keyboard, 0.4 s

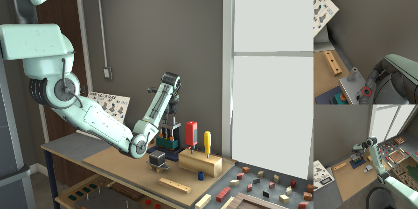R 26 435 1329, -12 99 2, 17 0 99, 10, tips 23 36 128, 24 75 131, 8 55 76, -14 51 67. Base. Camera 641, -1 26 97, 100 6 0

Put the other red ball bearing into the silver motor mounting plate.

> f1 x10
